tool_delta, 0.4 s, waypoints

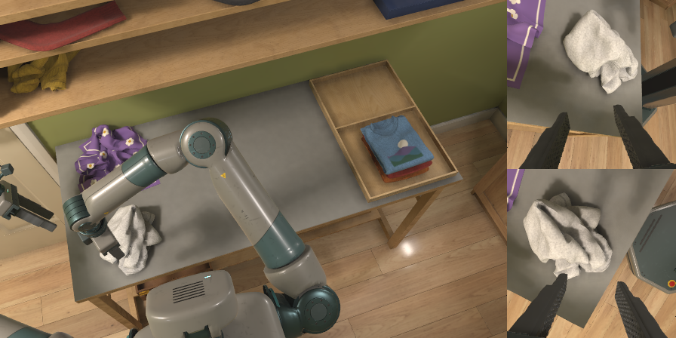R -405 1195 428, -2 100 6, 61 6 -79, 66. L -624 1242 521, 58 80 -13, 48 -47 -74, 61. Base. Camera 2191, -1 87 49, 100 1 0

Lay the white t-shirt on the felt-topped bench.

R499493516506507548495 L493525489510505517503 B500500500
